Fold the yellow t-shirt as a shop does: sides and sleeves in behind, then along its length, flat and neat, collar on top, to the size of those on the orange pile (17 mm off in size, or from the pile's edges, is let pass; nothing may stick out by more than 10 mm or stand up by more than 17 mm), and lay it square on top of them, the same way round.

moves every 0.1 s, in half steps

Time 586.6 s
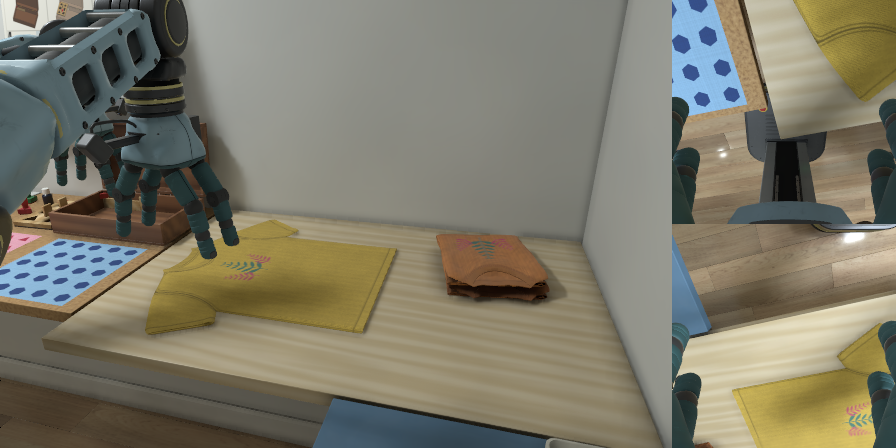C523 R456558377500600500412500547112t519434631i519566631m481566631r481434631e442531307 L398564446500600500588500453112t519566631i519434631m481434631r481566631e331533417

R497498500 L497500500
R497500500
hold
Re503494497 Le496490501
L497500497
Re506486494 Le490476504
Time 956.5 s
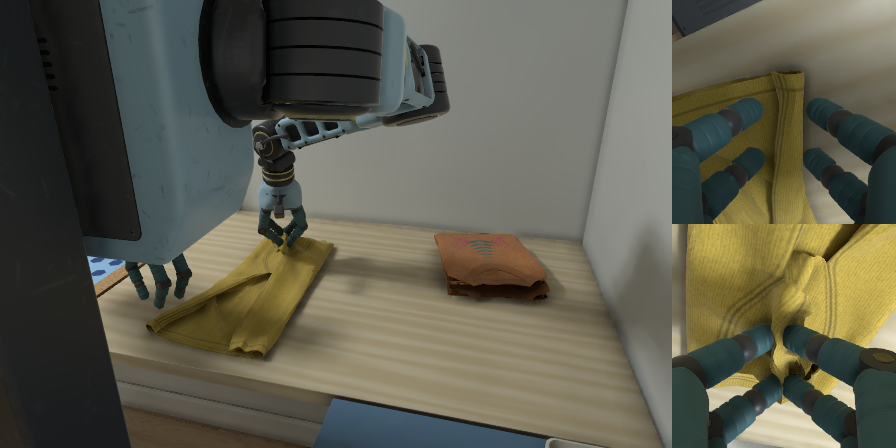C523 R473603476498597524400500490000t519490629i519506627m481505628r481494628e528523414 L429603421500600501421500561026t519521631i519479631m481479631r481521631e358531442

R545460486520518503500t500525485i500467475r500533474
R544468488517518500500
R538476488514518500500
R533482490511516500500
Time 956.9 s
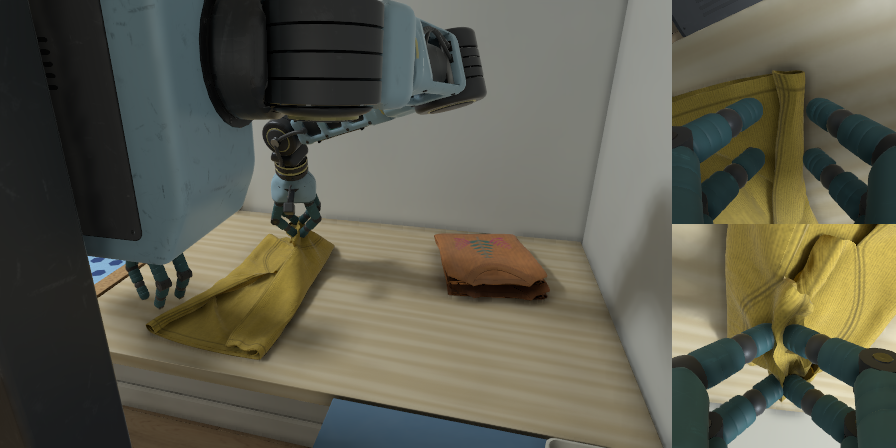C523 R481597474500593535400500501000t519490629i519506627m481506628r481494628e537519410 L429603421500600501421499561026t519521631i519479631m481479631r481521631e358531442

R528486492508514500500m500467474
R523490492506512500500
R514494494
hold
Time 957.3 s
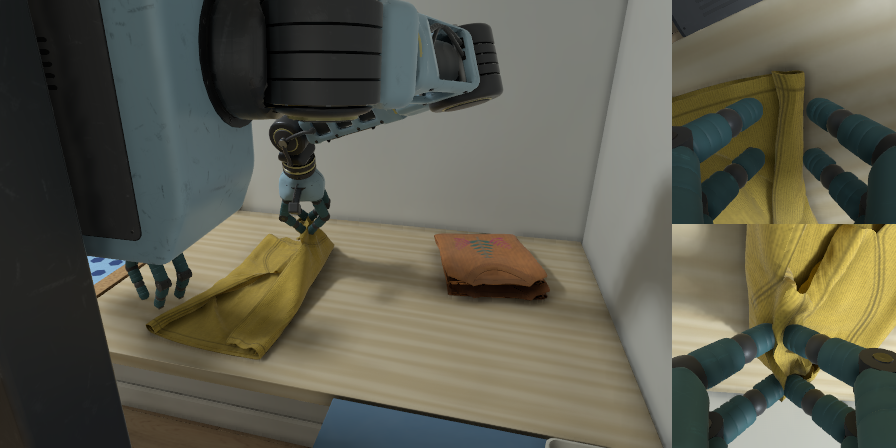C523 R485595473503592540400500508000t519490629i519506627m481506628r481494628e541518408 L429603421500600501421499561026t519521631i519479631m481479631r481521631e358531442

hold
hold
hold
hold
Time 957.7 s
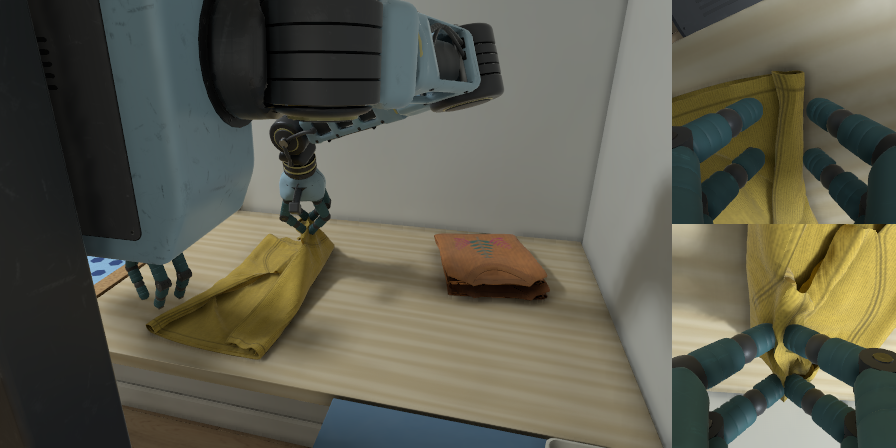C523 R485595473503592539400500509000t519490629i519506627m481506628r481494628e541518408 L429603421500600501421499561026t519521631i519479631m481479631r481521631e358531442

hold
hold
hold
hold
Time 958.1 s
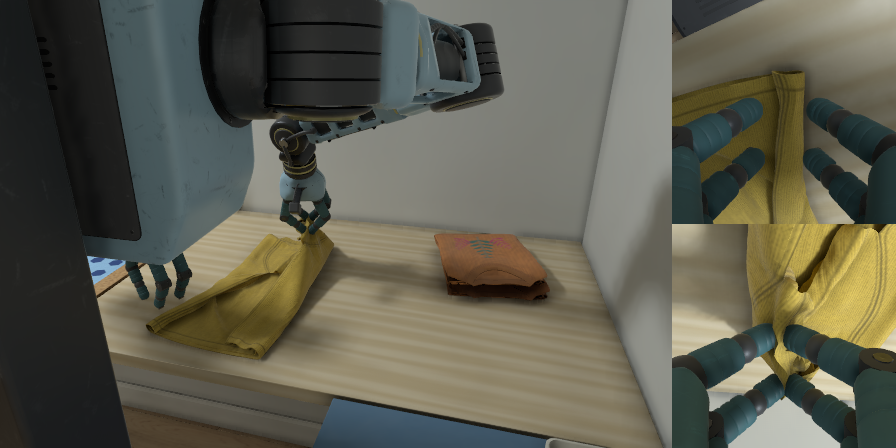C523 R485595473503592539400500508000t519490629i519506627m481506628r481494628e541518408 L429603421500600501421499561026t519521631i519479631m481479631r481521631e358531442

hold
hold
hold
hold
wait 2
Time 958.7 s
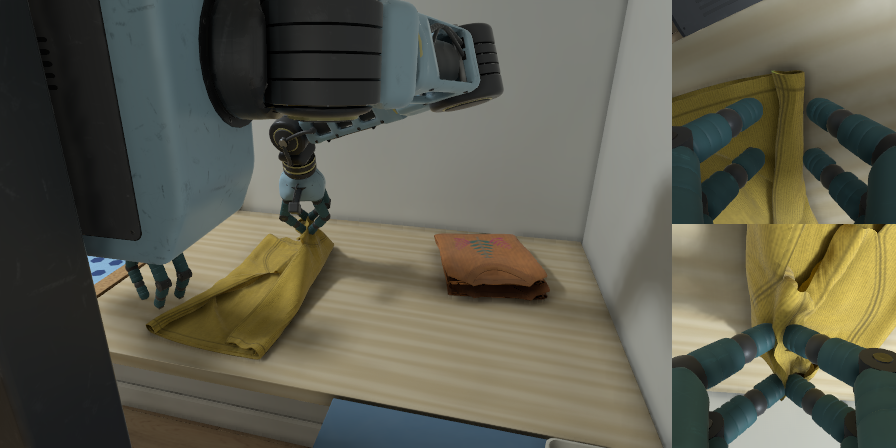C523 R485595473503592539400500508000t519490629i519506627m481506628r481494628e541518408 L429603421500600501421499561026t519521631i519479631m481479631r481521631e358531442

hold
hold
hold
hold
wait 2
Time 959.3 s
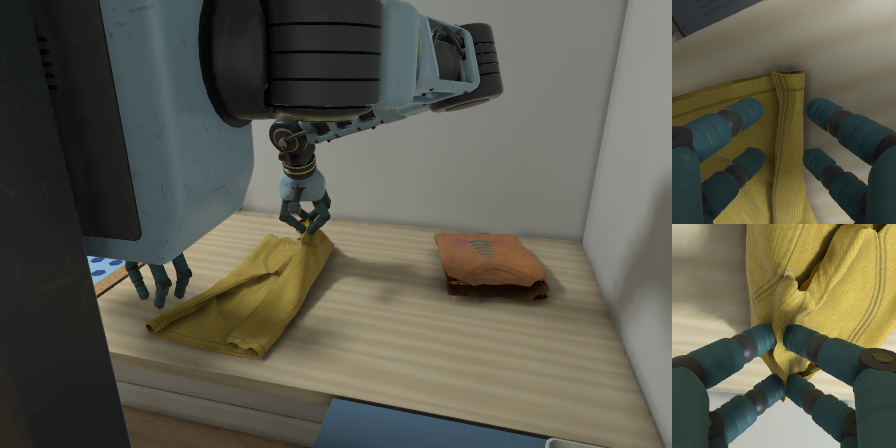C523 R485595473503592539400500509000t519490629i519506627m481506628r481494628e541518408 L429603421500600501421499561026t519521631i519479631m481479631r481521631e358531442

hold
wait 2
Rm500466473
hold
hold
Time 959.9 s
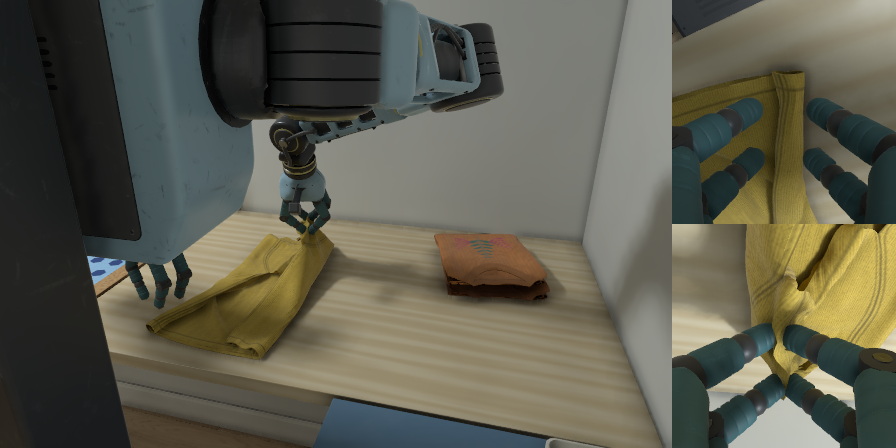C523 R485595473503592539400500508000t519490629i519506627m481506628r481494628e541518408 L429603421500600501421499561026t519521631i519479631m481479631r481521631e358531442

hold
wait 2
R501498499
hold
hold
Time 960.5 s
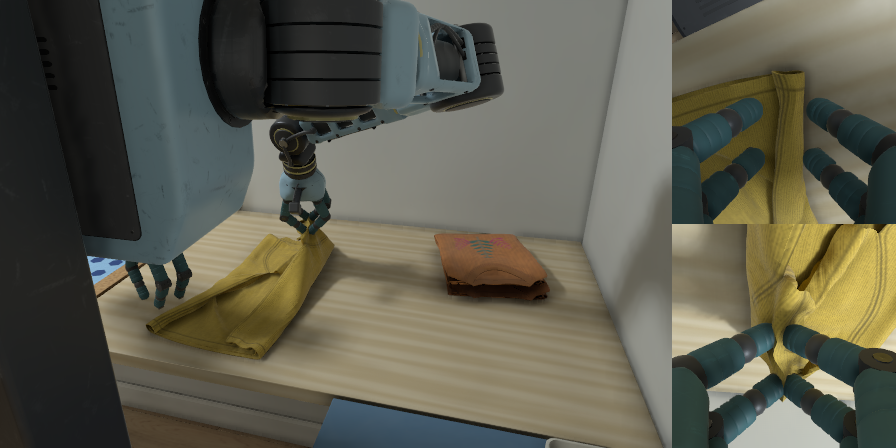C523 R485595473503592539400500509000t519490629i519506627m481505628r481494628e541518408 L429603421500600501421499561026t519521631i519479631m481479631r481521631e358531442

hold
Rr500534473
hold
hold
hold
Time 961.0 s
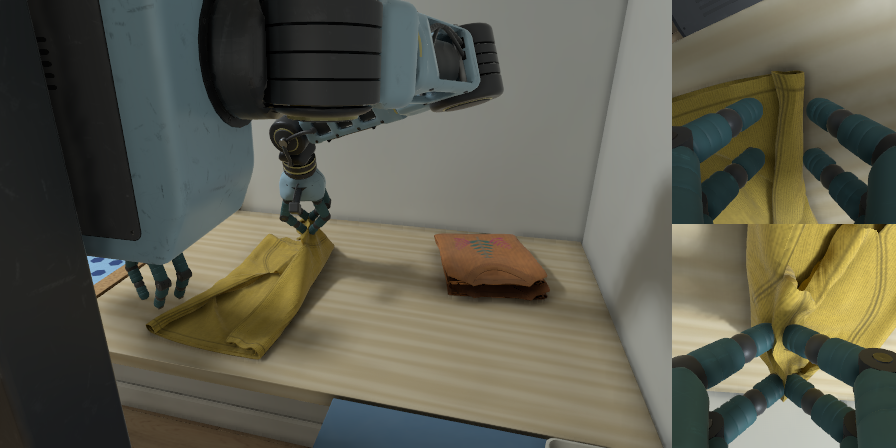C523 R485595473503592539400500509000t519490629i519506627m481506628r481494628e541518408 L429603421500600501421499561026t519521631i519479631m481479631r481521631e358531442

hold
hold
hold
hold
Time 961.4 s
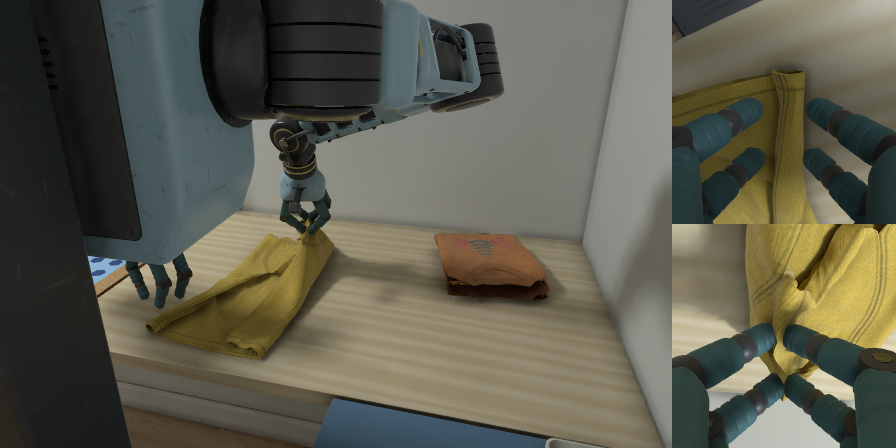C523 R485595473503592539400500509000t519490629i519506627m481505628r481494628e541518408 L429603421500600501421499561026t519521631i519479631m481479631r481521631e358531442

hold
hold
hold
hold
hold
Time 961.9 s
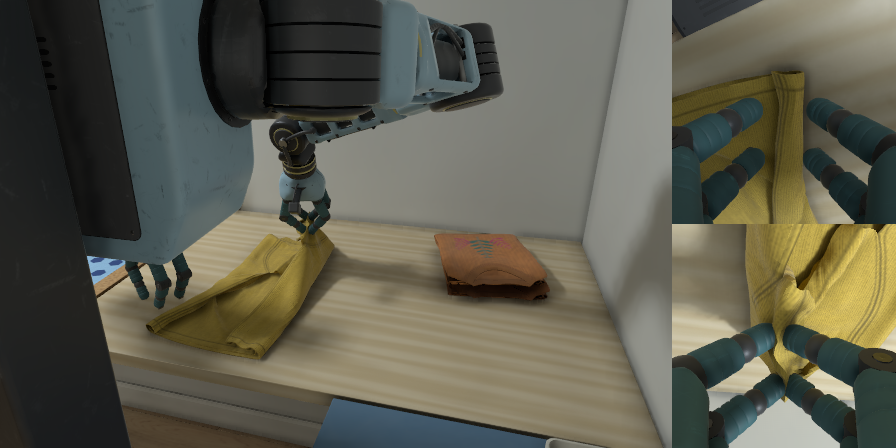C523 R485595473503592539400500508000t519490629i519506627m481506628r481494628e541518408 L429603421500600501421499561026t519521631i519479631m481479631r481521631e358531442

hold
hold
hold
hold
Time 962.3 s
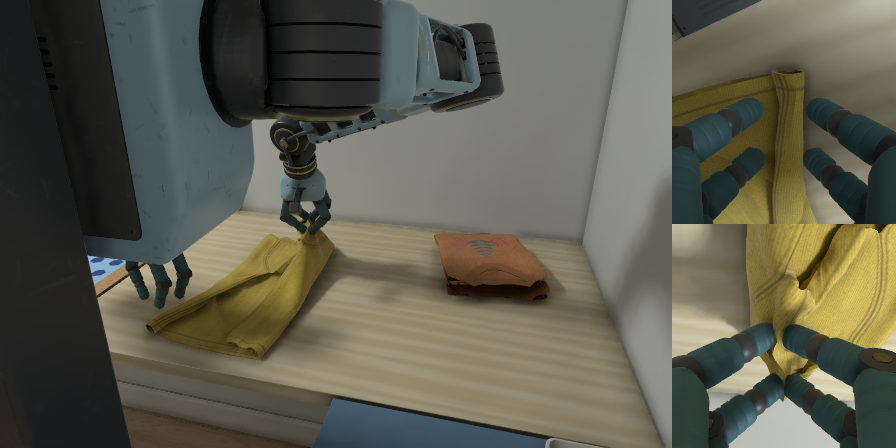C523 R485595473503592539400500508000t519490629i519506627m481506628r481494628e541518408 L429603421500600501421499561026t519521631i519479631m481479631r481521631e358531442

hold
hold
hold
hold
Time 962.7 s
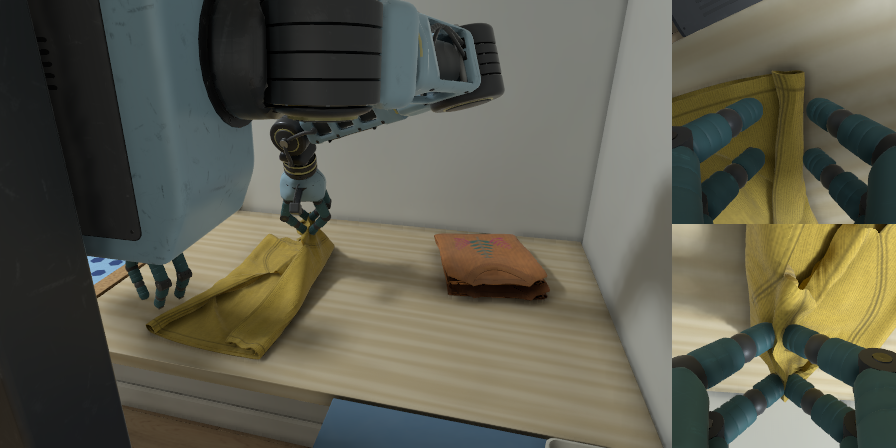C523 R485595473503592539400500508000t519489629i519506627m481506628r481494628e541518408 L429603421500600501421499561026t519521631i519479631m481479631r481521631e358531442

hold
hold
hold
hold
hold
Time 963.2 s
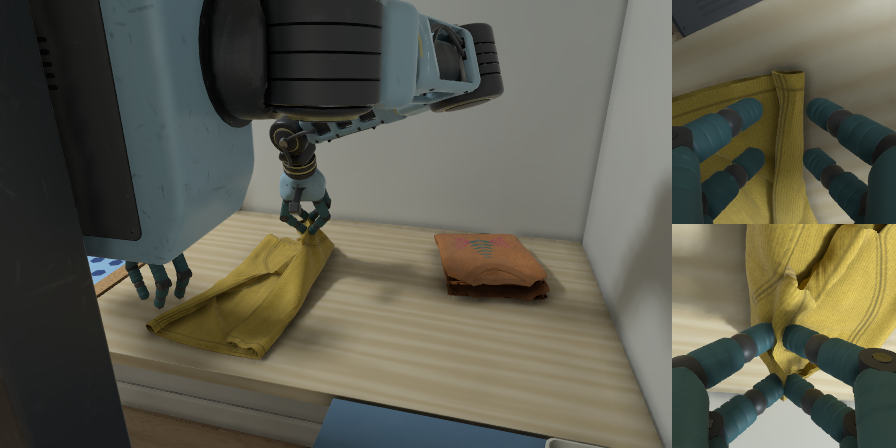C523 R485595473503592539400500509000t519490629i519506627m481505628r481494628e541518408 L429603421500600501421499561026t519521631i519479631m481479631r481521631e358531442

hold
hold
hold
hold
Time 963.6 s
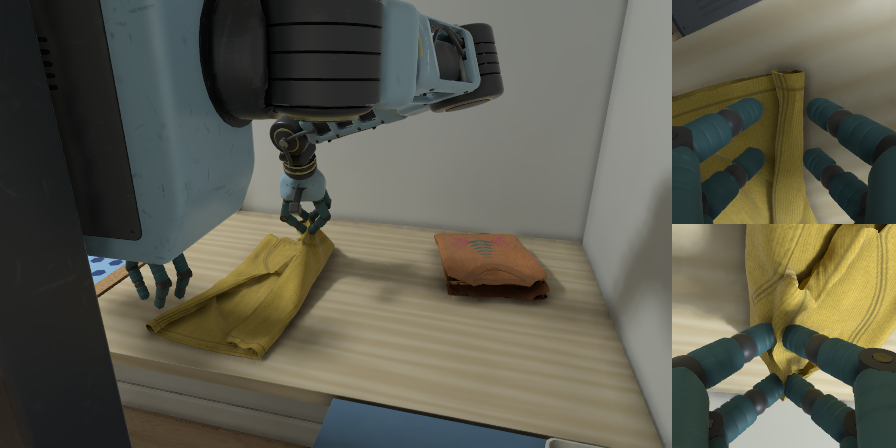C523 R485595473503592539400500509000t519489629i519506627m481505628r481494628e541518408 L429603421500600501421499561026t519521631i519479631m481479631r481521631e358531442

hold
hold
hold
hold
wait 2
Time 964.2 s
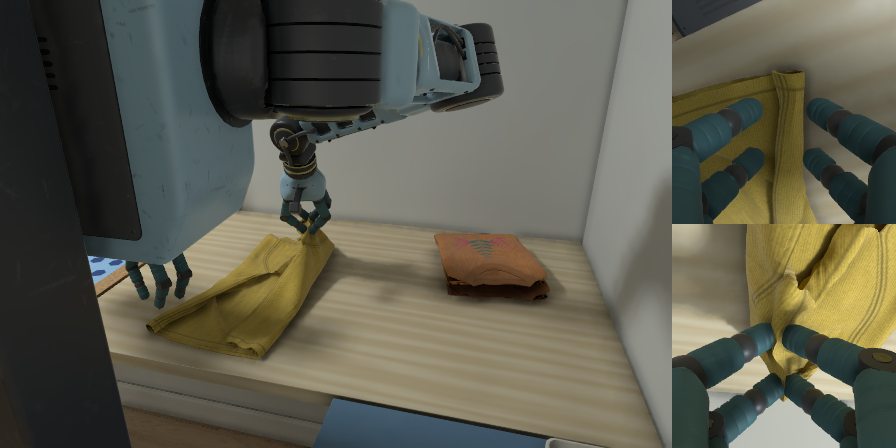C523 R485595473503592539400500509000t519489629i519506627m481506628r481494629e541518408 L429603421500600501421499561026t519521631i519479631m481479631r481521631e358531442

hold
hold
hold
hold
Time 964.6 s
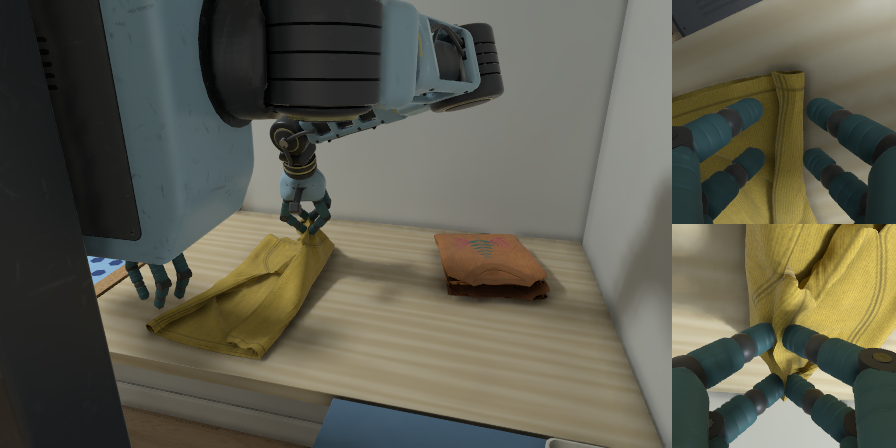C523 R485595473503592539400500508000t519489629i519506627m481506628r481494628e541518408 L429603421500600501421499561026t519521631i519479631m481479631r481521631e358531442

hold
hold
Rt499526484
hold
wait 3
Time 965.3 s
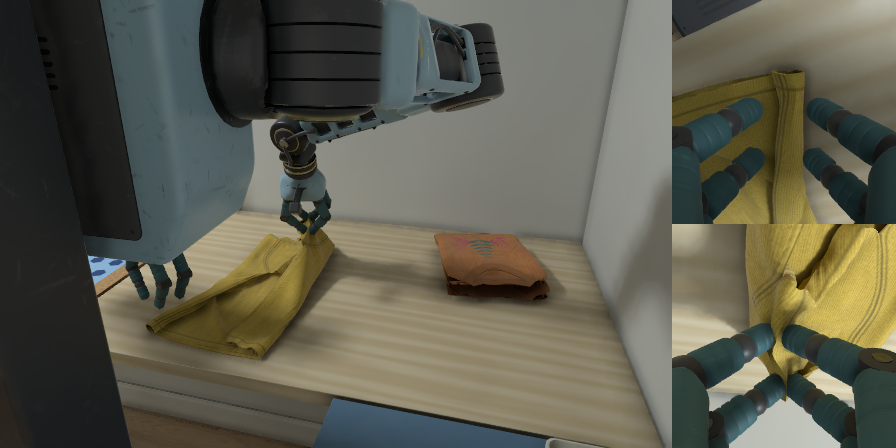C523 R485595473503592539400500509000t519489629i519506627m481507629r481494628e541518408 L429603421500600501421499561026t519521631i519479631m481479631r481521631e358531442

R503498497496500499500 L503496506500502500500t500499500i500501500m500501500r500499500
R510498496492498497500 L506492514
R516498496486496494500 L508490523
R518500496483496494500 L510488527
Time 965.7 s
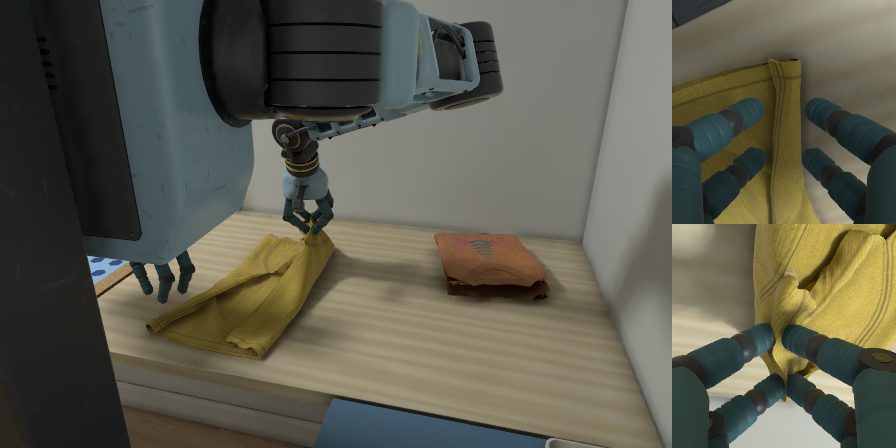C523 R487595473504594534400502507000t519489629i519506627m481507629r481494628e540517408 L430602423500600501422500562024t519520631i519480631m481480631r481520631e358530442

R520498495477496494500 L508488528
R524498493475494494500 L510486530
R531498492470494490500 L512486533500502500500
R535498493469492491500 L514486537
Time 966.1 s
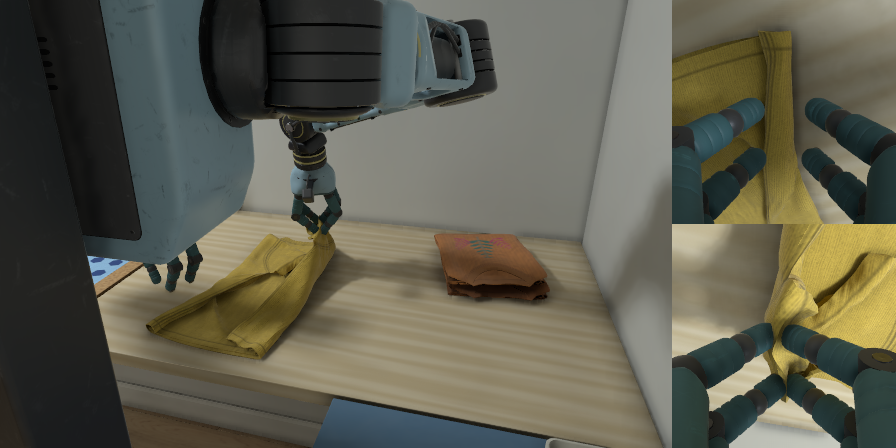C523 R491595472507598519400507503000t519489629i519506627m481507629r481495628e539517409 L432600429500600501422500562024t519520631i519480631m481480631r481520631e359528443

R538500490472492497500 L517486540
R541500491477490505500 L518488544
R544508488489490514500 L519490548500502500500e517484511
R545512489498488524500 L524492553
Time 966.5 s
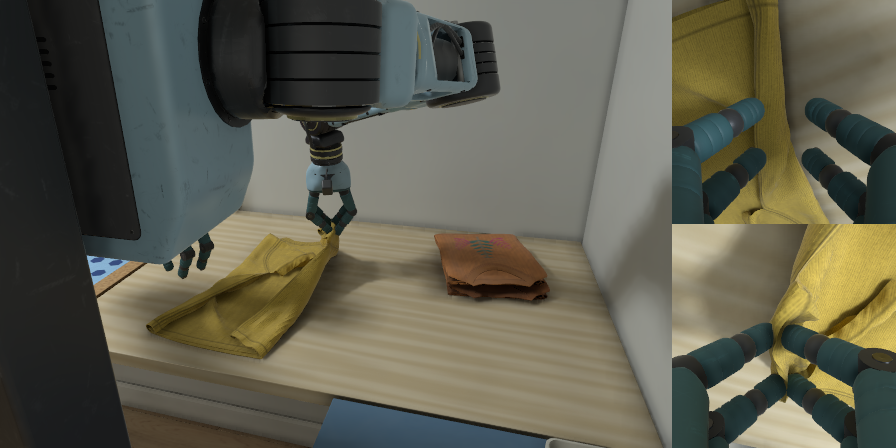C523 R498596470503600508400503497000t519489629i519506627m481507629r481495628e540517408 L435598437500600500422500563024t519520631i519480631m481480631r481520631e361527444

R544518488505490528500r500533474 L526494555
R541520488508490528500 L529498561
R534520489508492526500m500465472 L533500565
R528520489505492523500 L536500568
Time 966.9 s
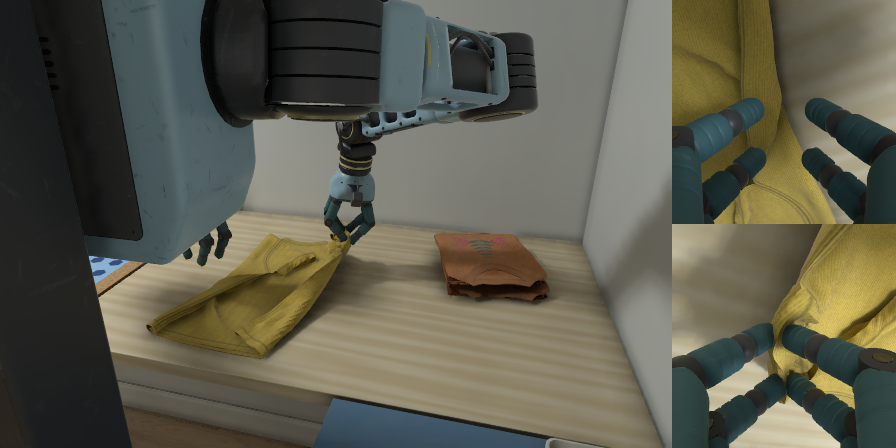C523 R505599468486598512401487490000t519489629i519506627m481507629r481495628e549520400 L441598448500600500423500563024t519520631i519480631m481480631r481520631e365525446

R523518492504494518500 L542500571501502499500
R520514495504496516500 L545502574
R513510496 L547504574
L550506571
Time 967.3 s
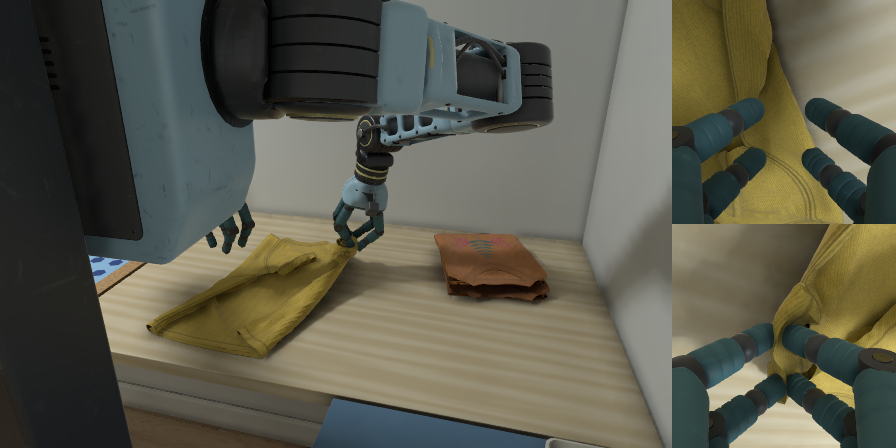C523 R508602468477596513403479488000t519489629i519506627m481507629r481495628e552523395 L449598461500600500423500564024t519520631i519480631m481480631r481520631e374526448

L549506567
L549506561
L546508556
R500500497 L545510549503502500500
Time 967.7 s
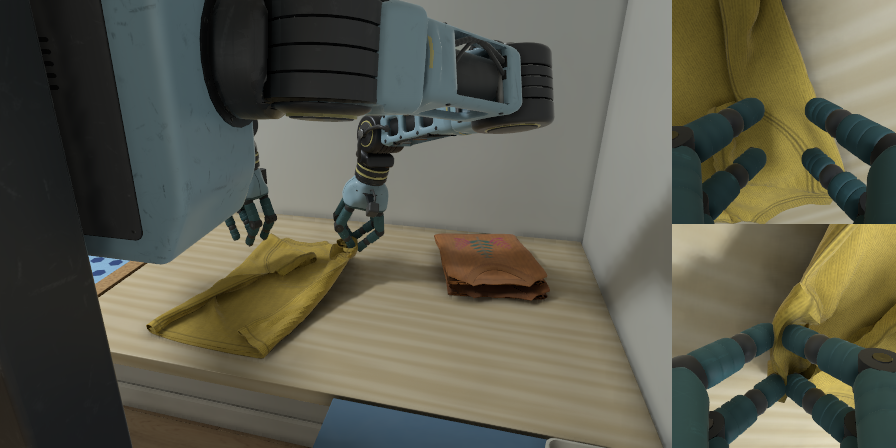C523 R508602468477596513403479488000t519489629i519506627m481506629r481494628e553523395 L457600472500600500423500564024t519520631i519480631m481480631r481520631e385527449

L541510541
L536510534
L532512527
L528514520
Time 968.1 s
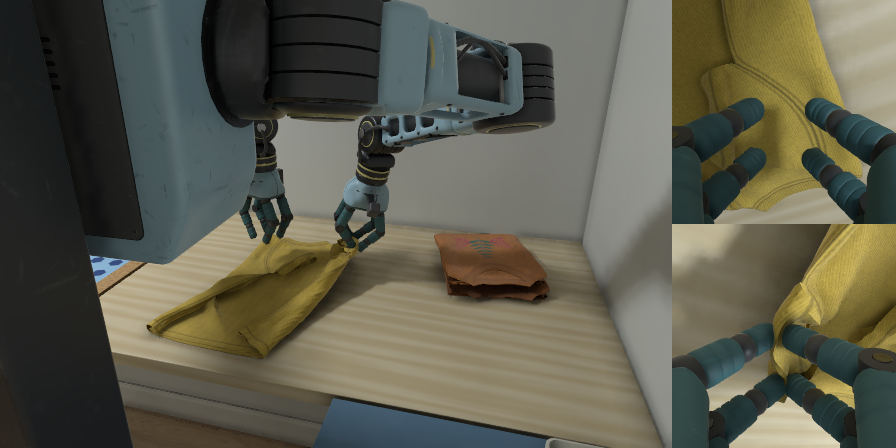C523 R508602467477596513403479488000t519489629i519506627m481506629r481494628e553523395 L463602477500600500424500565024t519520631i519480631m481480631r481520631e395528448

L527522516
R497498497500498500500 L523530512
L520536509
L516536504
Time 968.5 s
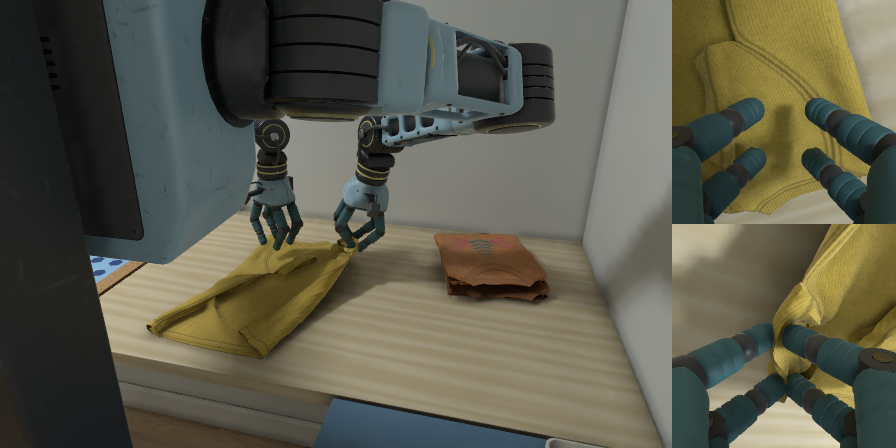C523 R508602467477596513403479487000t519489629i519506627m481506629r481494628e553523395 L469607480500600500424500565024t519520631i519480631m481480631r481520631e402531446

L511534500
L507532499
L503528497
L503524497
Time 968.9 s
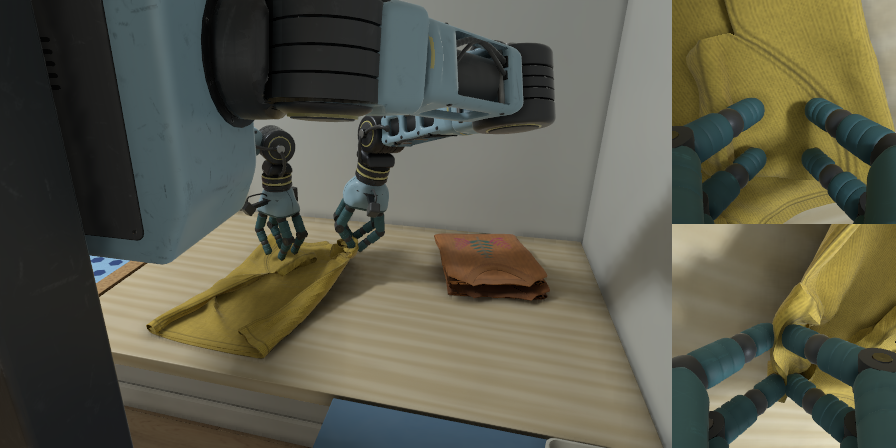C523 R508602467477596513403479487000t519489629i519506627m481506629r481494628e553523395 L470613480500600500424499565024t519520631i519480631m481480631r481520631e407533444

L500516497
L500508497
R499498499
hold
hold
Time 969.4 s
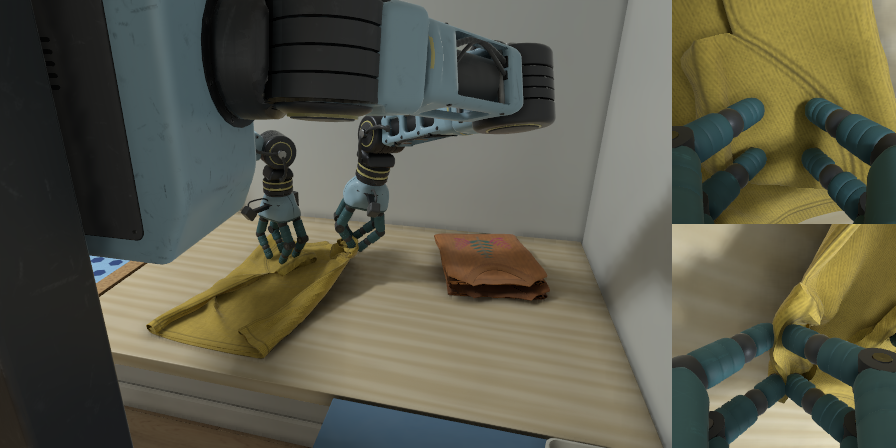C523 R508602467477596513403479487000t519489629i519506627m481506629r481495628e553523395 L470615480500600501424499565024t519520631i519480631m481480631r481520631e408534443

hold
hold
R493498499
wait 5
L500500497
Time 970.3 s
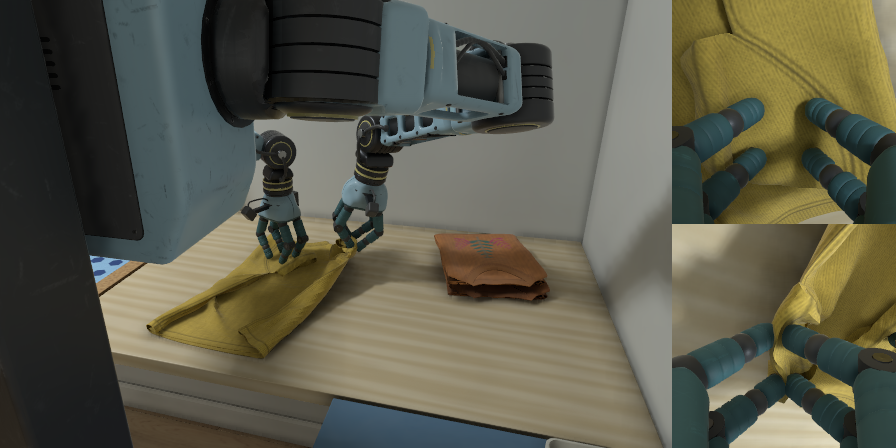C523 R507602467477596513403479487000t519489629i519506627m481506629r481495628e552523395 L471615480500600501424499565024t519520631i519480631m481480631r481520631e408534443

L503502494
L507502493
L510500490
L513500487
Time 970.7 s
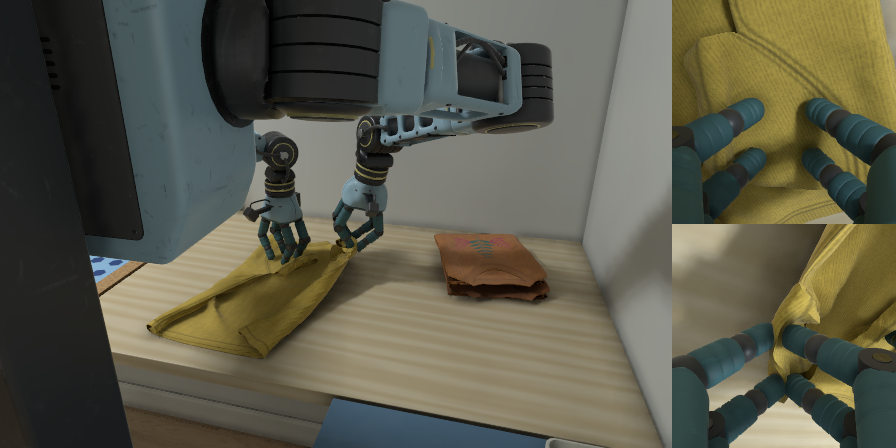C523 R507602467477596513403479487000t519489629i519506627m481506629r481495628e553523395 L472615480500600501424499565024t519520631i519480631m481480631r481520631e409535443

L517500486
L520500483
L521498482
L523498480
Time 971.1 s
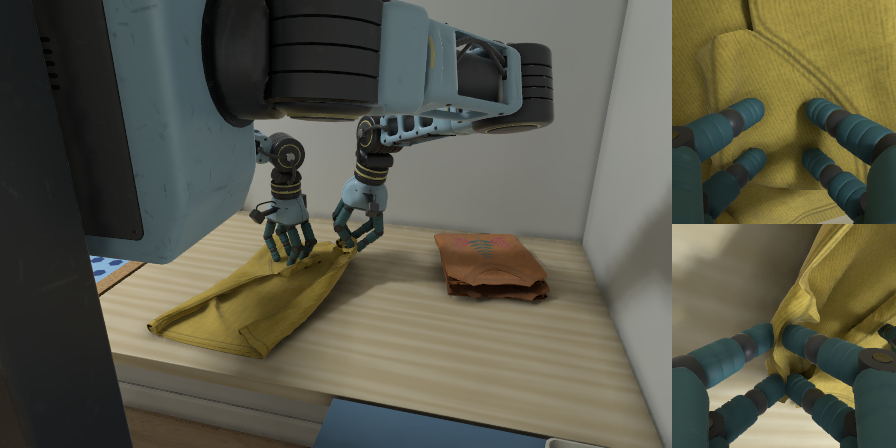C523 R507602467477596513403479487000t519489629i519506627m481506629r481495628e552523395 L475615477500600501424499565024t519520631i519480631m481480631r481520631e412535441

L523498480
L521498482
L521498482
L517498486
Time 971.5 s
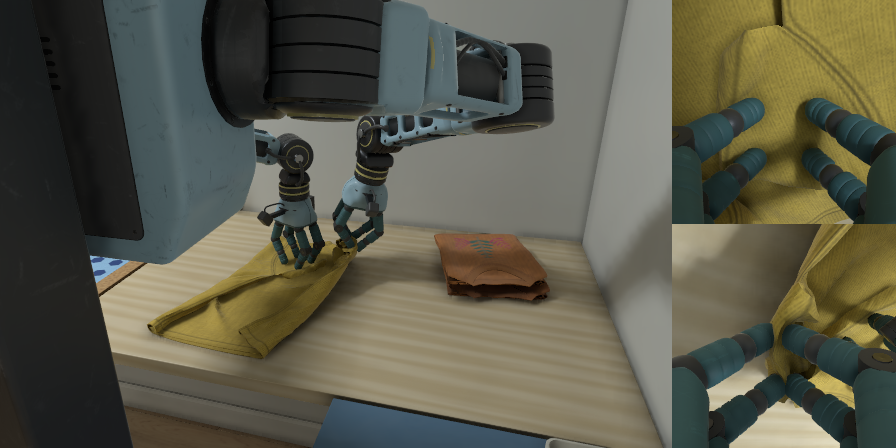C523 R507602467477596513403479487000t519489629i519506627m481506629r481495628e552523395 L480615474500600501424499565024t519520631i519480631m481480631r481520631e416535440

L514500486
L510500490
L507498490
hold
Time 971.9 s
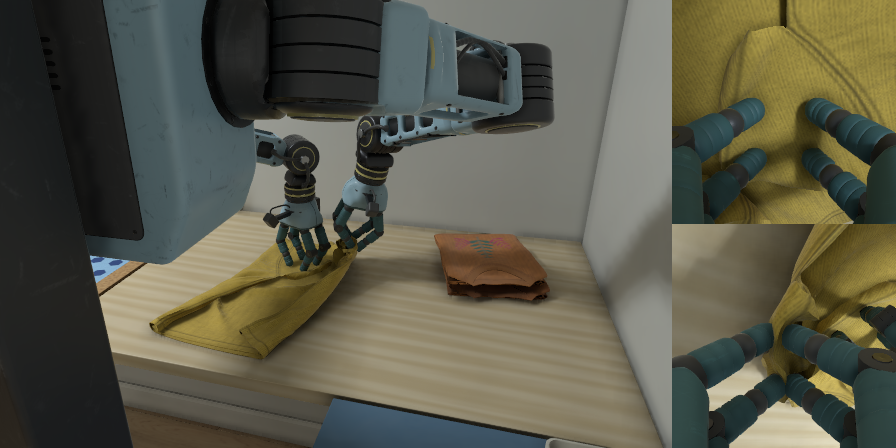C523 R507602467477596513403479487000t519489629i519506627m481506629r481495628e552523395 L482615473500600501424499565024t519520631i519480631m481480631r481520631e418535438

hold
hold
hold
L497488497t500501500i500498500m500499500r500501500
L497476497
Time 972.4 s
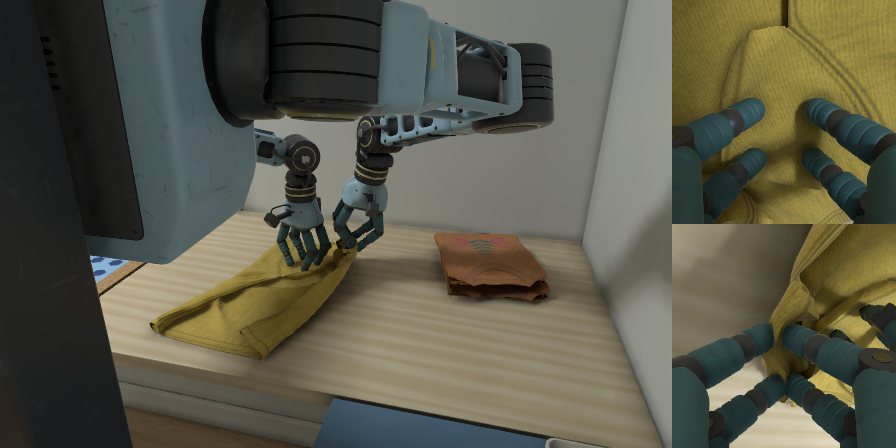C523 R507602467477596513403479487000t519489629i519506627m481506629r481495628e552523395 L482615472500600501424499565024t519520631i519480631m481480631r481520631e418535438

L496468499i500499500
L494466497m500499500
L490466498
L487468498
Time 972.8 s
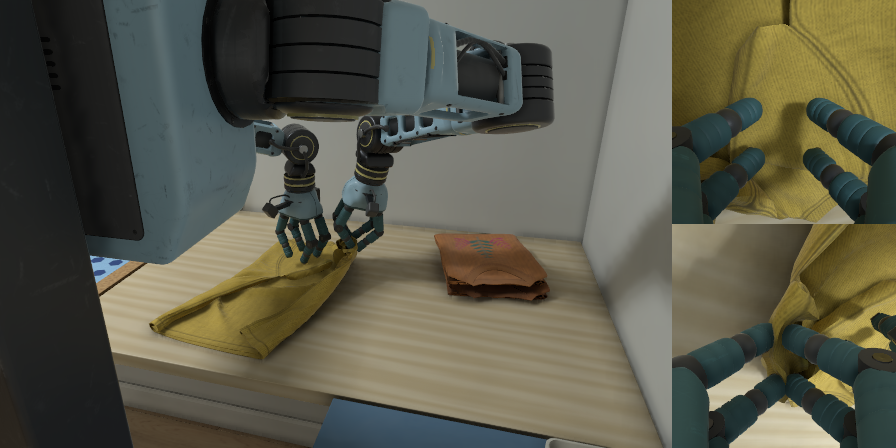C523 R507602467477596513403479487000t519489629i519506627m481506629r481495628e552523395 L482609472500600501424499565026t519521631i519479631m481479631r481521631e415532441

L482470493
L473470490
L461468483
L449468477
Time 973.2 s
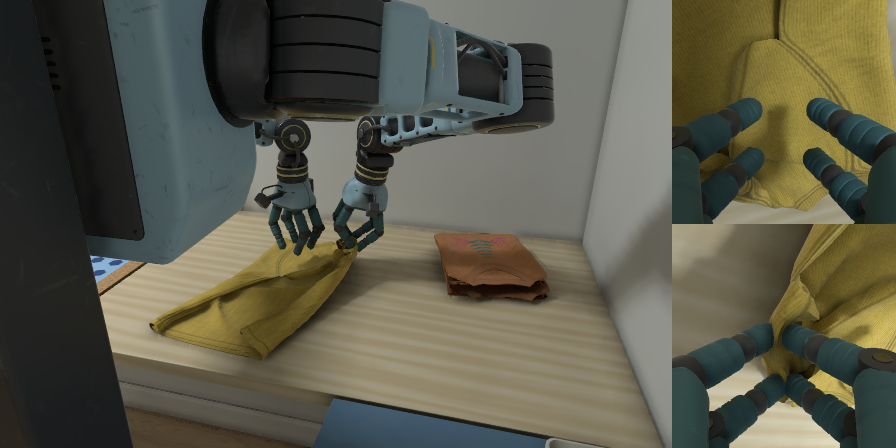C523 R507602467477596513403479487000t519489629i519506627m481506629r481495628e553523395 L478604471500600501424499565026t519521631i519479631m481479631r481521631e408530445

L437468470
L428470464
L424476460
L424482457
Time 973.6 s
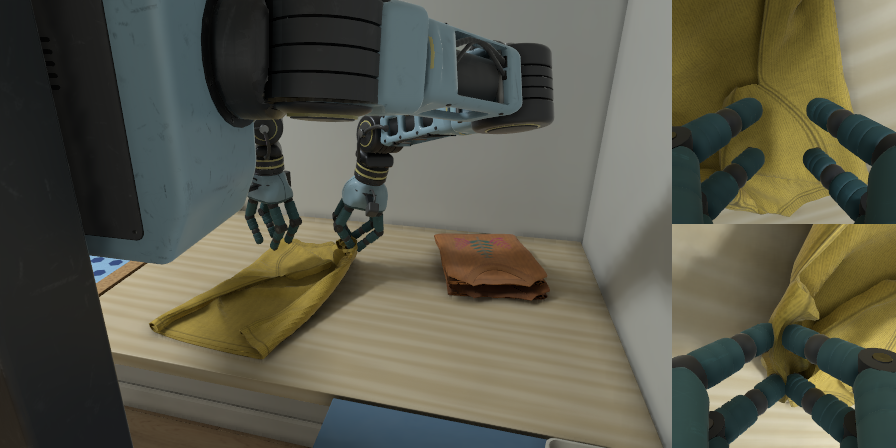C523 R507602467477596513403479487000t519489629i519506627m481506629r481495628e552523395 L467599466500600501424499565026t519521631i519479631m481479631r481521631e394528449

L423490455e422484506
L421494454499498501500e422488501
L418496451
L417498450497496500500
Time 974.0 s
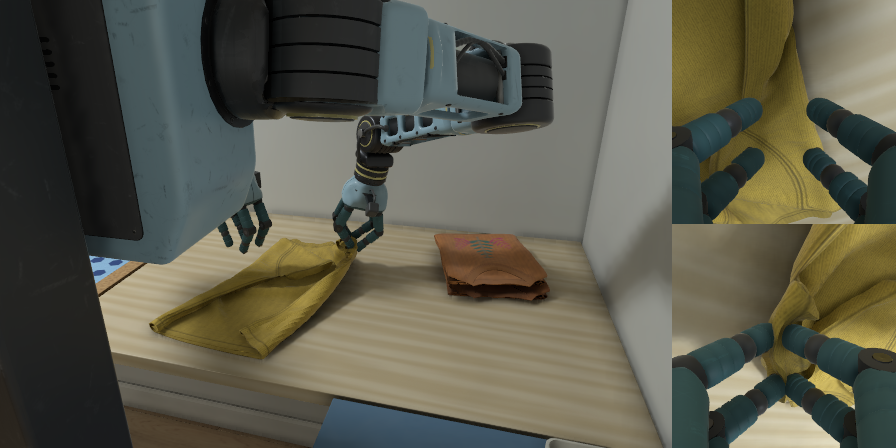C523 R507602467477596513403479487000t519489629i519506627m481506629r481495628e552523395 L456598459500600502423499564026t519521631i519479631m481479631r481521631e379526449

L419498445
L423498444
L431500441499498501500
L441500440
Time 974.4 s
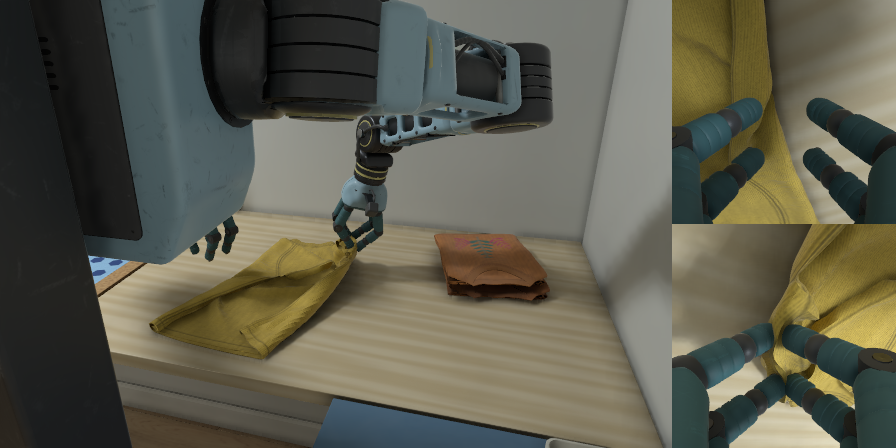C523 R507602467477596513403479487000t519489629i519506627m481506629r481495628e552523395 L440597449501600501422500563026t519521631i519479631m481479631r481521631e366525447

L454502439499496501500
L467502437
L477504439
L481508440499498501500e489504494
